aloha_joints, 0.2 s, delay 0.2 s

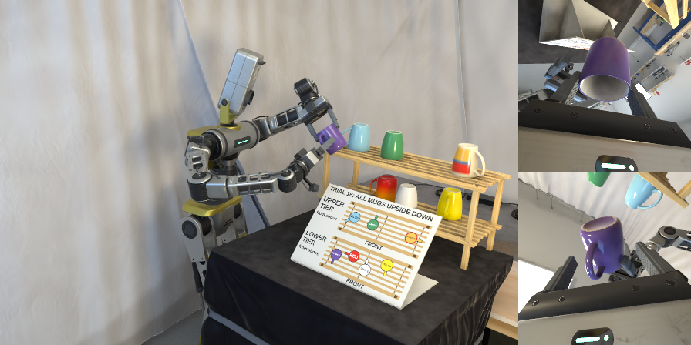R joints 72 52 -65 83 11 50 41, 542 -145 364, 19 89 41, -69 42 -59, 102. L joints 116 5 -74 74 76 -77 -14, 530 -102 410, 66 -38 -65, 74 18 65, 77. Torso joints 458. Base. Camera 1241 -1745 784, -49 82 -29, 85 52 3
[2.019, 0.086, -1.293, 1.296, 1.329, -1.349, -0.251, 0.70, 1.256, 0.910, -1.133, 1.454, 0.199, 0.871, 0.721, 0.93, 0.458, 0.000, 0.000, 0.000]

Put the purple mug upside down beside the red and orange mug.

[2.020, 0.089, -1.294, 1.305, 1.323, -1.346, -0.245, 0.60, 1.308, 0.821, -1.142, 1.462, 0.180, 0.760, 0.743, 0.93, 0.458, 0.000, 0.000, 0.000]
